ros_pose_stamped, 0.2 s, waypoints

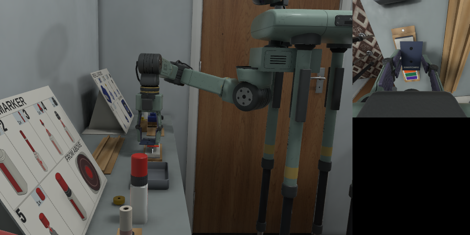R 595 136 76, 1 0 -100, 100 -7 1, 49. Base. Camera 490 1203 359, 1 -98 -20, -100 -2 3
pose: {position: {x: 0.5952, y: 0.1364, z: 0.0758}, orientation: {x: 0.733, y: 0.681, z: 0.002, w: 0.002}}
gripper: {position: 0.0494}
base: {forward: 0.0000, left: 0.0000, turn_left: 0.000}

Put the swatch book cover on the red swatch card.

pose: {position: {x: 0.5824, y: 0.1388, z: 0.0708}, orientation: {x: 0.690, y: 0.724, z: 0.002, w: 0.002}}
gripper: {position: 0.0408}
base: {forward: -0.0001, left: -0.0001, turn_left: 0.000}
